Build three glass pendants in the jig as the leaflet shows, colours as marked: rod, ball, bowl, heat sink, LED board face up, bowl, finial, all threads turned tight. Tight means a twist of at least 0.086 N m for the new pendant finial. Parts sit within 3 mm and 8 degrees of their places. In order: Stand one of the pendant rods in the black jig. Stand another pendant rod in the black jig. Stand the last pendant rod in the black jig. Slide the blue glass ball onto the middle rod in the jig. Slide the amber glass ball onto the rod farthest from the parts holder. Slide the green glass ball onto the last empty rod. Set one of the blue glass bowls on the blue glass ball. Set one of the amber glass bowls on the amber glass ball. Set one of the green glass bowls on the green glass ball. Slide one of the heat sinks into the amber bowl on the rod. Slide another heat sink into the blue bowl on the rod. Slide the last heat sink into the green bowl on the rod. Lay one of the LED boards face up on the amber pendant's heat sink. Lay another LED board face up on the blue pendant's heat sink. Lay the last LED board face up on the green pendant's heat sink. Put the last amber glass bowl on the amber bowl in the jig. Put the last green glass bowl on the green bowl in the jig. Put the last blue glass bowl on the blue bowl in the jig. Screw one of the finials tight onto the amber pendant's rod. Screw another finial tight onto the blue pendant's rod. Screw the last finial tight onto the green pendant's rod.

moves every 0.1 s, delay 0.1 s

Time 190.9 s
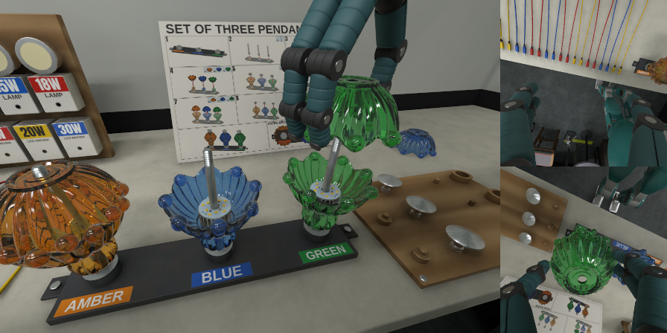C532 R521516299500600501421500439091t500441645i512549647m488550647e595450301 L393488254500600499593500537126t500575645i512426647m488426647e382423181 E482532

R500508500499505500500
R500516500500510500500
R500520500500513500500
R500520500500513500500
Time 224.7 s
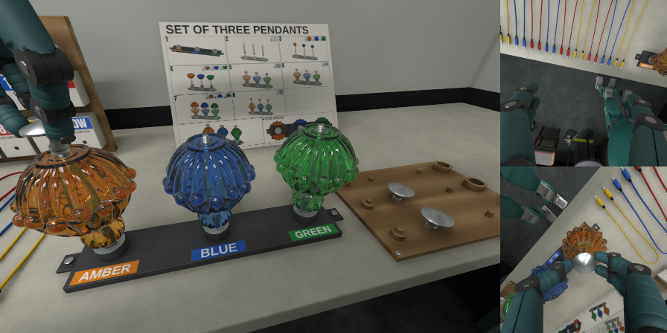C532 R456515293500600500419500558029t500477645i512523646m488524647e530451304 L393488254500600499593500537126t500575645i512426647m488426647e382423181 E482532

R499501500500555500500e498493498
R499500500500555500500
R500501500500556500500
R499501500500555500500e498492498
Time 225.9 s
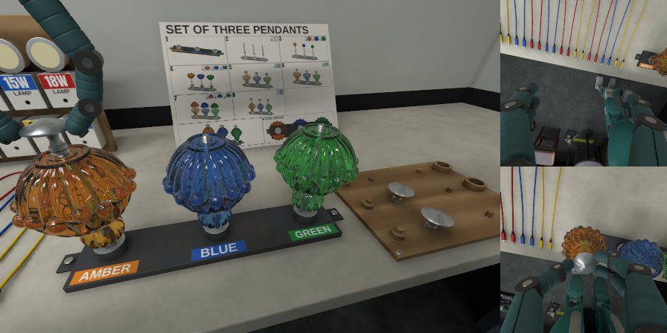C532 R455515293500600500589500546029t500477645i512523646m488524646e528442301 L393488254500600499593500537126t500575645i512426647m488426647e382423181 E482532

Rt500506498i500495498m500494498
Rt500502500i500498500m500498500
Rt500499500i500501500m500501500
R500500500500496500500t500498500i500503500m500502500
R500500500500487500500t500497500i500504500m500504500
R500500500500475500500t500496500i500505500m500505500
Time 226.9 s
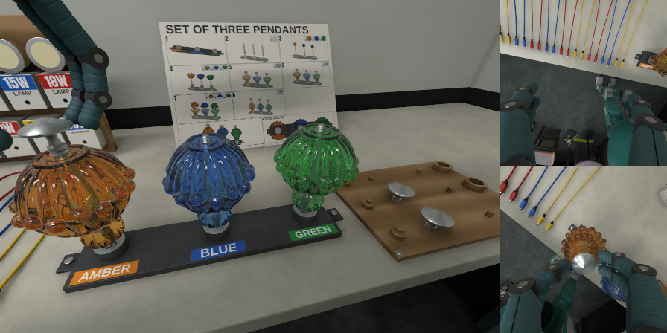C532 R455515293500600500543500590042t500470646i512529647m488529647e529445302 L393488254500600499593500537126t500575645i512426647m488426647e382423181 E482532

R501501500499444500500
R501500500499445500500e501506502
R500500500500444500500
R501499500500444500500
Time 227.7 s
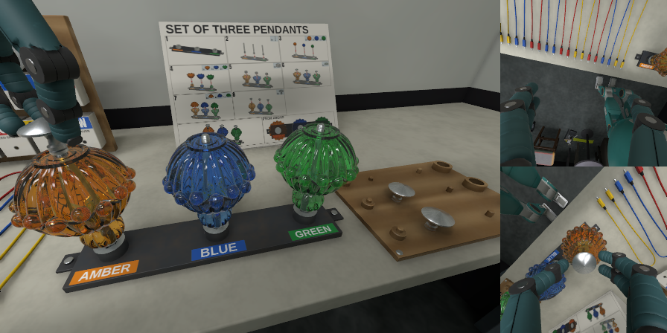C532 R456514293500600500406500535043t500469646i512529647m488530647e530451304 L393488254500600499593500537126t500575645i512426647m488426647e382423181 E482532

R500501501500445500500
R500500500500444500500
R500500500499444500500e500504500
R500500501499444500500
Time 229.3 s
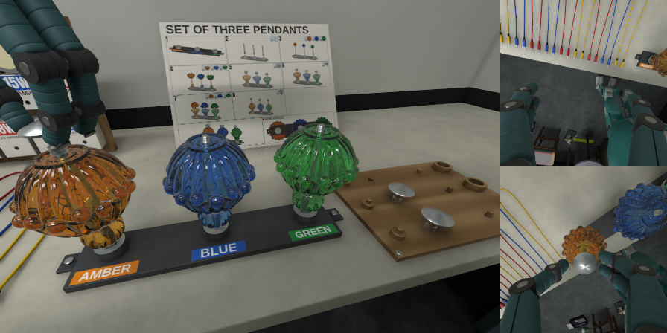C532 R456515293500600500597500477043t500469646i512529647m488530647e529459305 L393488254500600499593500537126t500575645i512426647m488426647e382423181 E482532

R500500500499482500500
hold
hold
Rt500504500i500496500m500496500
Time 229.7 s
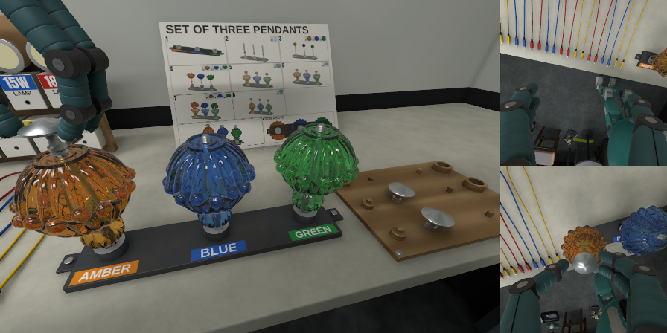C532 R455515293500600500600500499043t500469646i512529647m488530647e529459305 L393488254500600499593500537126t500575645i512426647m488426647e382423181 E482532

R499500500t500512500i500488500m500488500
Rt500512500i500488500m500488500
R500500500501503500500t500502500i500499500m500499500
R500500500500513500500t500503498i500499499m500498499
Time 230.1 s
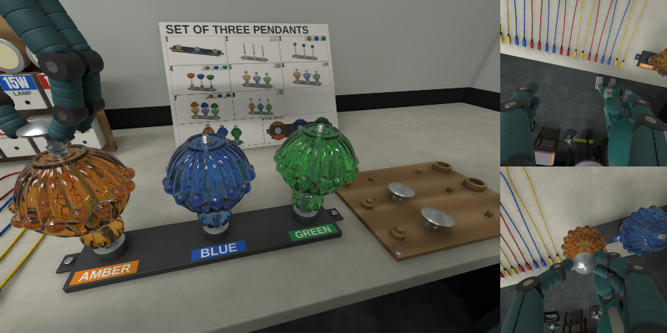C532 R455514293500600500600500498030t500476647i512523647m488523648e529459304 L393488254500600499593500537126t500575645i512426647m488426647e382423181 E482532

R500500500500525500500t500507497i500496498m500495498
R500500501500539500500t500509496i500494497m500493497
R500500501500549500500t500508497i500494498e501496500
R501500501500554500500t500510497i500492498m500491498
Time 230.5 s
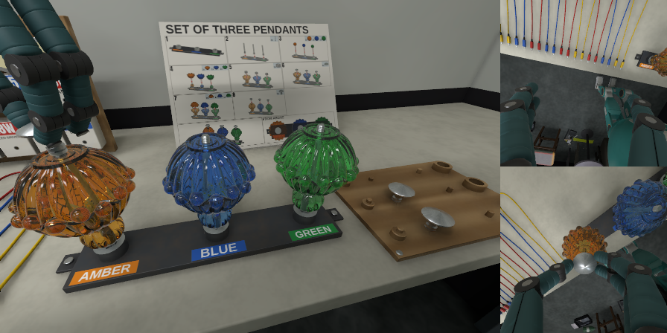C532 R455515294500600500590500455029t500477645i512523646m488524646e529459305 L393488254500600499593500537126t500575645i512426647m488426647e382423181 E482532

R501499500500556500500
R501500500500556500500e501495500
R500500500500555500500
R501500500500556499500
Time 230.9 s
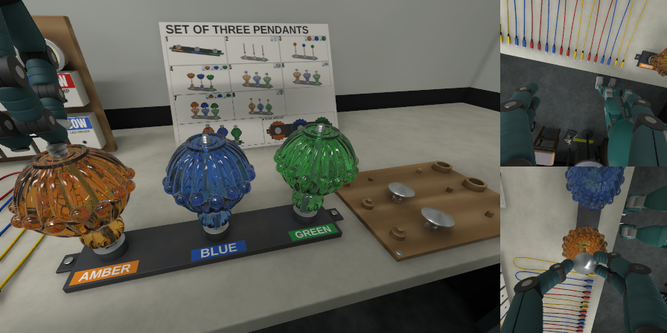C532 R456515294500600500529500404029t500477645i512522646m488523647e530457305 L393488254500600499593500537126t500575645i512426647m488426647e382423181 E482532

R501500500500556500500
R500500500500556500500e500494499
R500500499500556500500
R501500499500556499500
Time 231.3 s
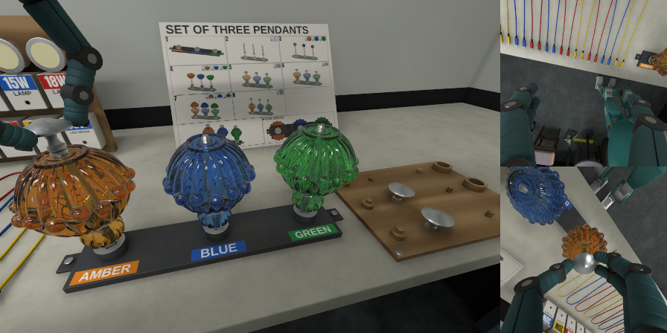C532 R456515294499600500449500414029t500477645i512522646m488523647e530455305 L393488254500600499593500537126t500575645i512426647m488426647e382423181 E482532

R501500499500556500500
R500500500500556500500e500494499
R500500500500556500500
R500500499500556500500
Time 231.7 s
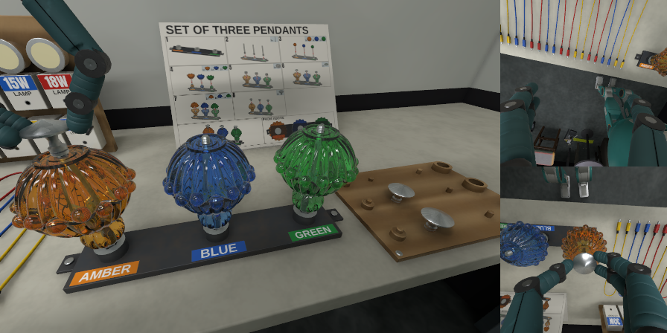C532 R456515293500600500402500479029t500477645i512522646m488523647e530454304 L393488254500600499593500537126t500575645i512426647m488426647e382423181 E482532

R500500499500556500500e499494499
R500500499500556500500
R499500500500556500500
R499500500500556500500e498493498
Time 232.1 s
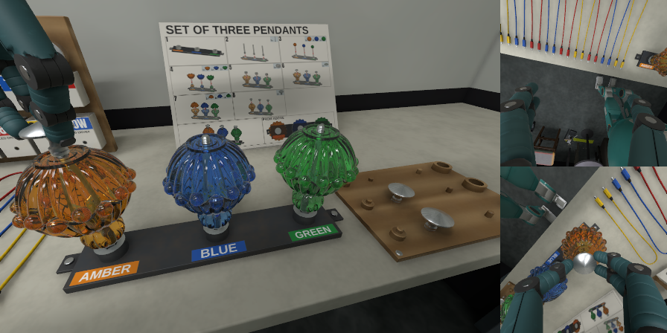C532 R456515293500600500418499558029t500477645i512522646m488523647e530451304 L393488254500600499593500537126t500575645i512426647m488426647e382423181 E482532

R499500500500556500500
R500500500500556500500
R500500500500556500500e498492498
R499500500500555500500
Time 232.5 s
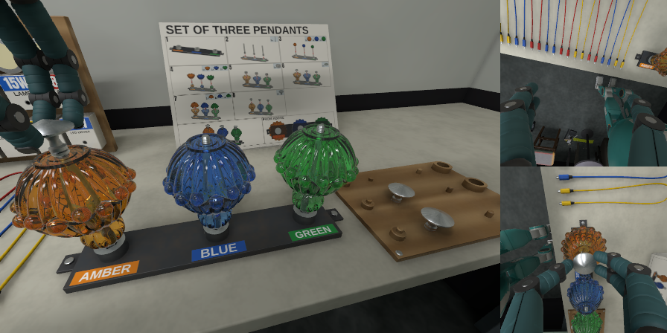C532 R456515293500600500487500599029t500477645i512522646m488523647e529449303 L393488254500600499593500537126t500575645i512426647m488426647e382423181 E482532

R499500501500555500500
R500500501500556500500e498491497
R500500501500554500500
R499500500500544500500
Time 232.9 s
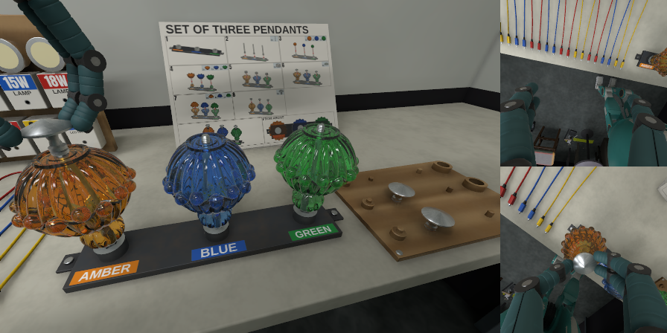C532 R455515293500600500564500577029t500477645i512522646m488523647e529445302 L393488254500600499593500537126t500575645i512426647m488426647e382423181 E482532

R500500500500532500500
R500500500500518500500
hold
hold
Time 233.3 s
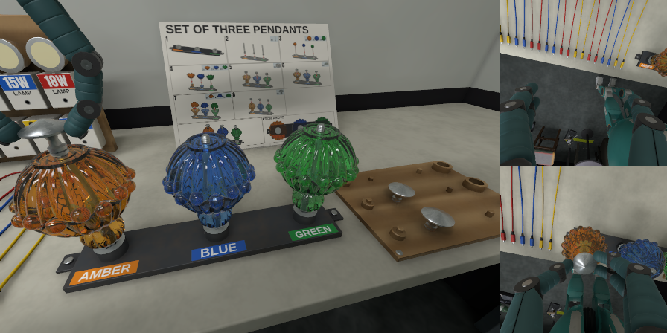C532 R455515293500600500589500545029t500477645i512522646m488523647e528443301 L393488254500600499593500537126t500575645i512426647m488426647e382423181 E482532

Rt500507498i500495499m500494498
Rt500502500i500498500m500498500
R500500500500499500500t500499500i500501500m500501500
R500500500500497500500t500498500i500502500m500502500
R500501500500487500500t500497500i500503500m500503500
R500501500500475500500t500496500i500504500m500504500
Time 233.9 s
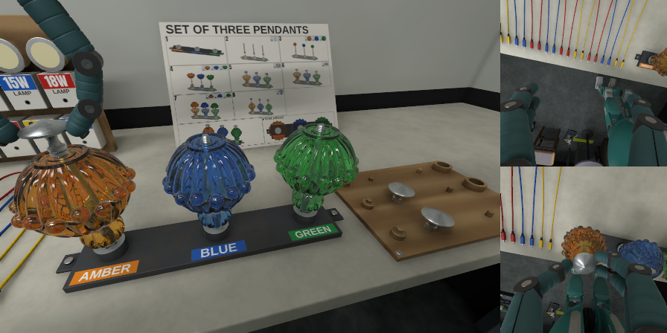C532 R455515293500600500588500547032t500475645i512524647m488525647e528443301 L393488254500600499593500537126t500575645i512426647m488426647e382423181 E482532

R500500500500461500500t500496500i500505500m500504500e500503501
R500499499500451500500t500497500
R501500499500446500500t500498500
R501501499500445500500
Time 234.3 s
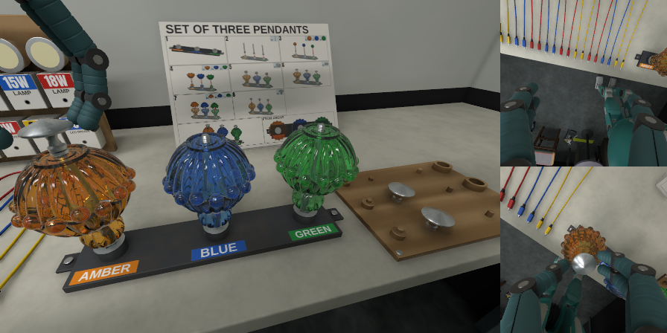C532 R455515293500600500552500586041t500470646i512528647m488529647e528445302 L393488254500600499593500537126t500575645i512426647m488426647e382423181 E482532

R501500500500444500500e502506502
R501500500500444500500
R501500500499445500500
R501500500499444500500e502506502
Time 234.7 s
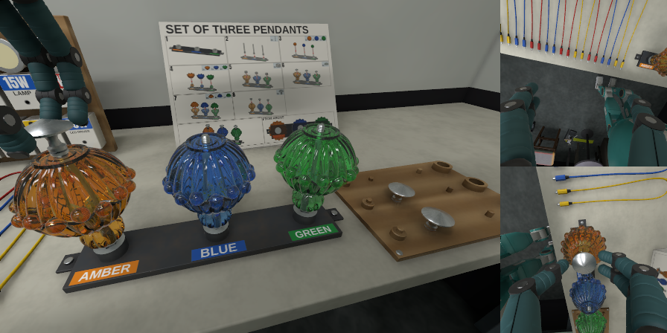C532 R456515293500600501473499596042t500470646i512529647m488529647e529448303 L393488254500600499593500537126t500575645i512426647m488426647e382423181 E482532

R500500501500444501500
R500500501500444501500
R501500500500444500500
R500500501500444500500e500503500
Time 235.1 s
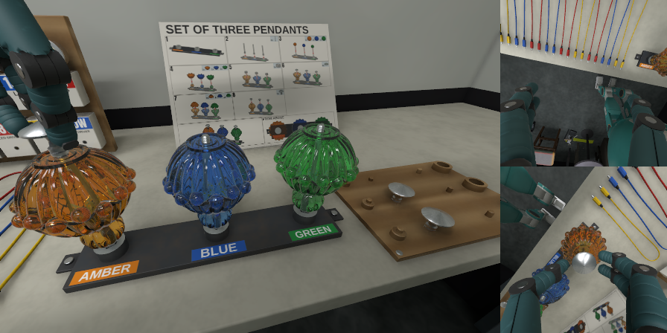C532 R456515293499600500411500545043t500470646i512529647m488529647e530452304 L393488254500600499593500537126t500575645i512426647m488426647e382423181 E482532

R500500501500444500500
R500500500500444500500
R500501500500444500500
R499500501500444500500e499503500
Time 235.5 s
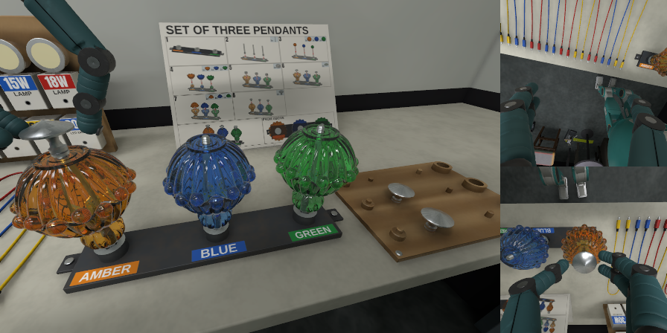C532 R456515293500600500406500465043t500470646i512529647m488529647e530454304 L393488254500600499593500537126t500575645i512426647m488426647e382423181 E482532

R499499501500445500500
R499500500500444500500
R500501500500444500500
R499500500500445500500e500502500
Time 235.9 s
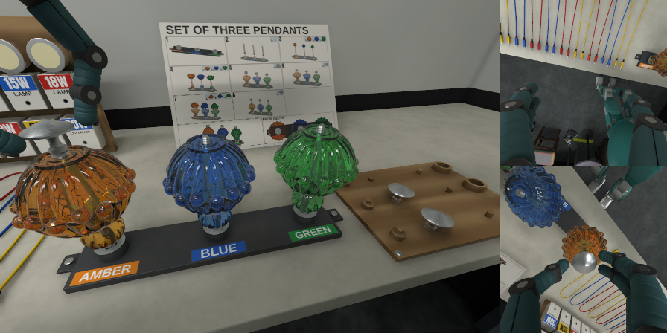C532 R456515294500600500463500407043t500470646i512529647m488529647e530456304 L393488254500600499593500537126t500575645i512426647m488426647e382423181 E482532

R499500500500445500500
R499500500500444500500
R499500500500444500500e500502501
R499500500500444501500
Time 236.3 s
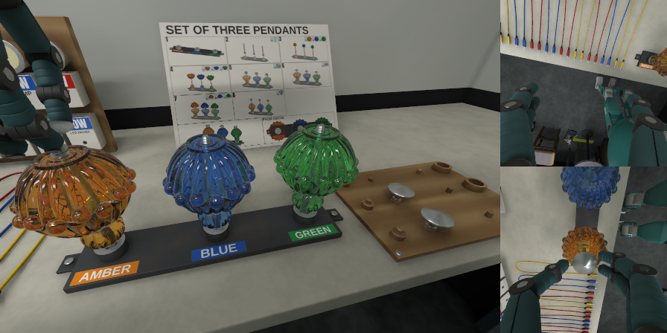C532 R456515294500600500543500410043t500470646i512529647m488529647e529458304 L393488254500600499593500537126t500575645i512426647m488426647e382423181 E482532

R500500500500444500500
R500499500500446500500
R499500499500456500500e500500499
R500500499500467500500
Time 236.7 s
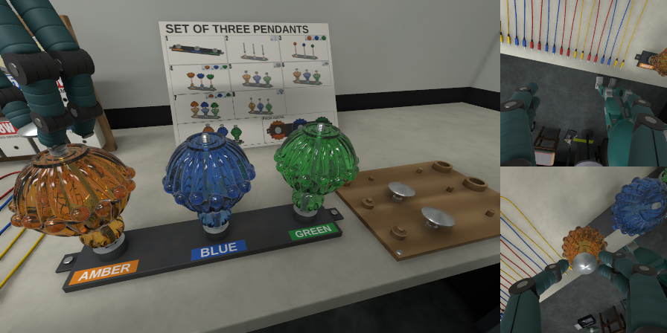C532 R455515294500600500595500470043t500470646i512529647m488529647e529459305 L393488254500600499593500537126t500575645i512426647m488426647e382423181 E482532

R500500500500482500500
hold
hold
R500499500500500500500
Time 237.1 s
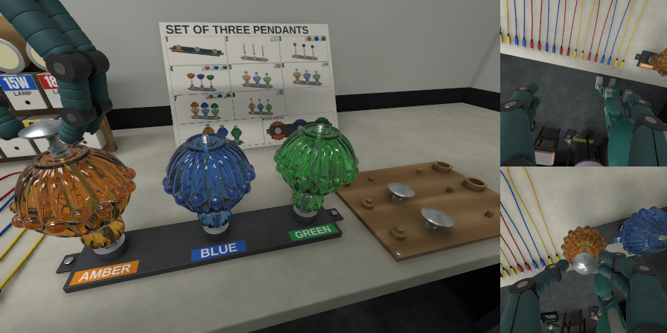C532 R455515293500600500600500500043t500470646i512529647m488529647e529459305 L393488254500600499593500537126t500575645i512426647m488426647e382423181 E482532

hold
R500500500t500504500i500496500m500495500
R500500500t500512500i500488500m500487500
Rt500512500i500488500m500487500
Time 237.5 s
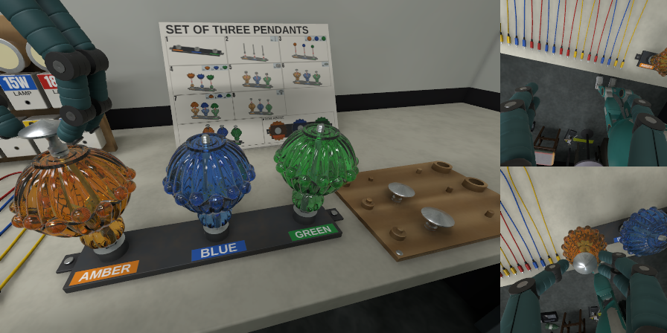C532 R455515293500600500600500500041t500470646i512529647m488529647e529459305 L393488254500600499593500537126t500575645i512426647m488426647e382423181 E482532

R500499500500501500500t500501499i500499499m500498499
R500500500500503500500t500505497i500498498m500495497
R500500500500513500500t500513495i500493497m500491496
R500500500500524500500t500517494i500489497m500488496
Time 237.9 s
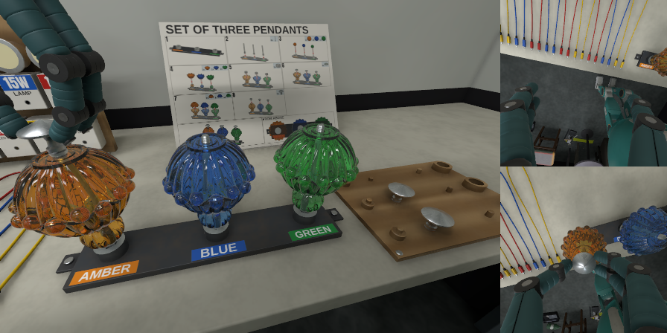C532 R455515293500600500600500498031t500475645i512523646m488523647e529459305 L393488254500600499593500537126t500575645i512426647m488426647e382423181 E482532

R500499501500538500500i500490497m500488496
R501499501500549500500t500517494i500487496m500485495e501495500
R501499501500554500500t500518494i500486496m500484495
R500499500500556500500
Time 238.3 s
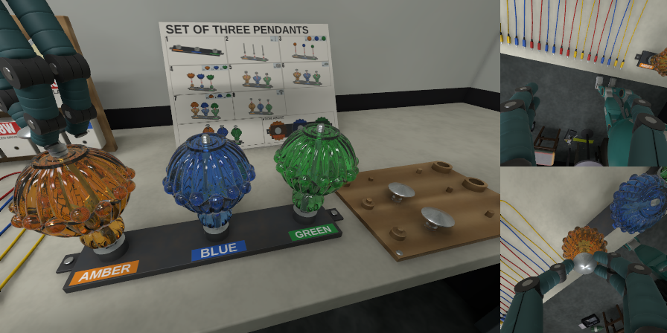C532 R456515294500600500586500448028t500477645i512522646m488523647e529458305 L393488254500600499593500537126t500575645i512426647m488426647e382423181 E482532

R501500500500555500500
R501499500500555500500t500518493m500484495e501494500
R501499500500556500500
R500500499500555500500
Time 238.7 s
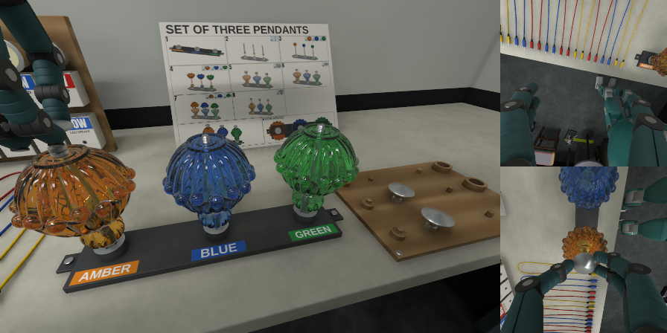C532 R456515294499600500520500402027t500478645i512522646m488523647e530457305 L393488254500600499593500537126t500575645i512426647m488426647e382423181 E482532

R500500499500555500500e500495499
R501499499499555500500
R501499499499555500500
R500500499500555500500e500495499
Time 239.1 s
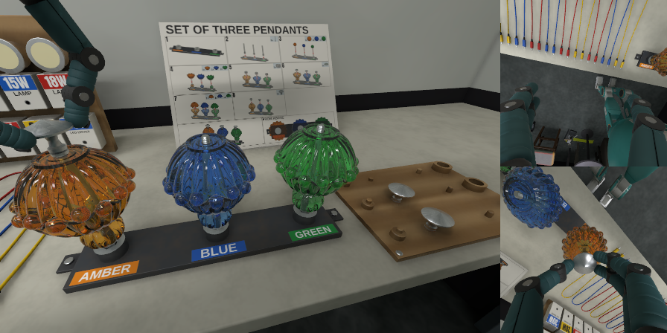C532 R456515294499600500443500418027t500478645i512522646m488522647e530455304 L393488254500600499593500537126t500575645i512426647m488426647e382423181 E482532

R500499499500555500500
R500499499500555500500
R500500500500555500500e500494499
R500499500500555500500
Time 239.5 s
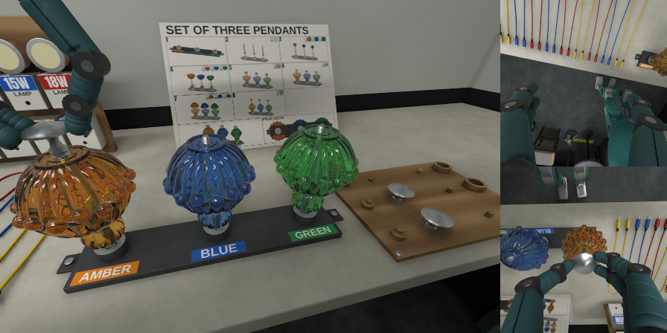C532 R456515293500600500401500485027t500478645i512522646m488522647e530454304 L393488254500600499593500537126t500575645i512426647m488426647e382423181 E482532

R500499500500556500500
R499499500500555500500e499493499
R499499500500555500500
R499499500500555500500
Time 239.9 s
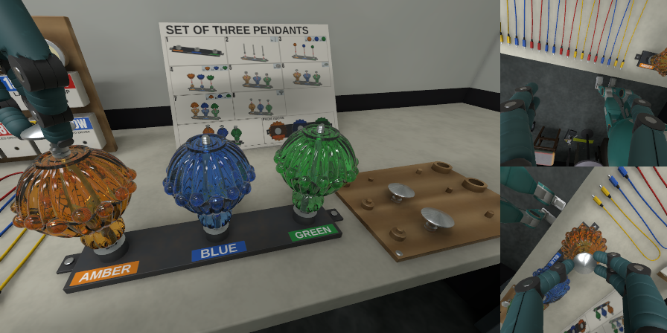C532 R456515293500600500422500562027t500478645i512522646m488522647e529451304 L393488254500600499593500537126t500575645i512426647m488426647e382423181 E482532

R500499500500555500500e500492498
R500499500501554500500
R500499500501547500500
R499500500500537500500
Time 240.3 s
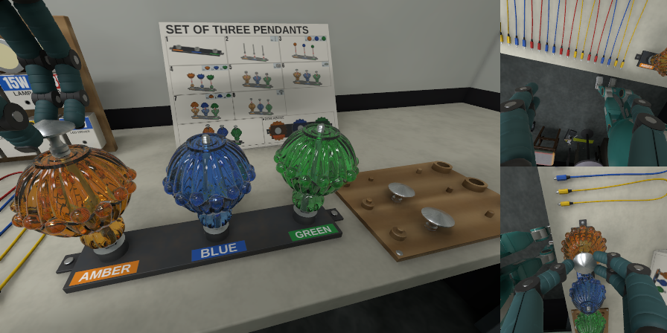C532 R456515293500600500491500600027t500478645i512522646m488522647e529448303 L393488254500600499593500537126t500575645i512426647m488426647e382423181 E482532

R499499500500526500500
R500499500500517500500
R500499500500509500500
hold
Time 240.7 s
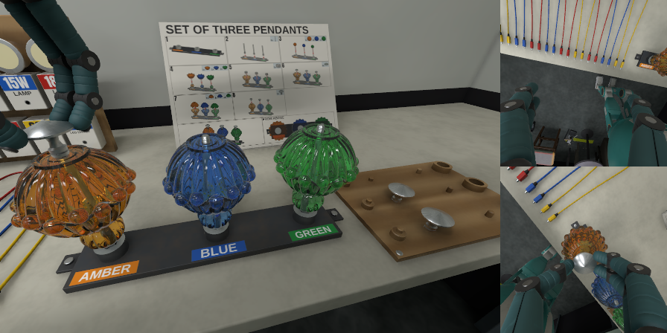C532 R455515293500600500532500595027t500478645i512522646m488522647e529447302 L393488254500600499593500537126t500575645i512426647m488426647e382423181 E482532

hold
hold
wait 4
R500498501501514500500e500493498
R500498501501527500500
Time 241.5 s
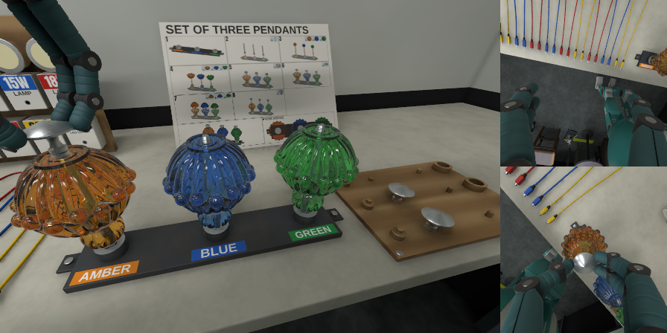C532 R455515293500600500534500594027t500478645i512522646m488522647e529447302 L393488254500600499593500537126t500575645i512426647m488426647e382423181 E482532

R500499500500531500500
R500499500500531500500
R500499501500532500500
R500499501500530500500e499492498
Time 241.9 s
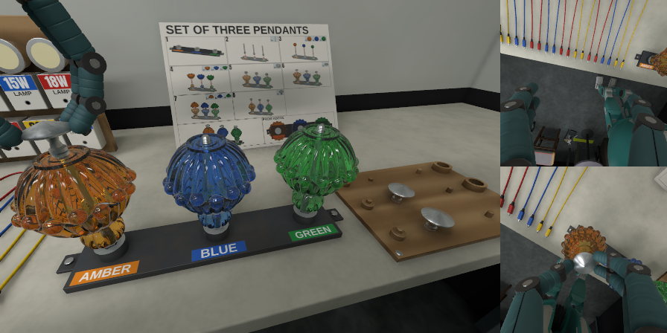C532 R455515293500600500569500572027t500478645i512522646m488522647e529445302 L393488254500600499593500537126t500575645i512426647m488426647e382423181 E482532

R500499500500519500500
R500499500
hold
hold
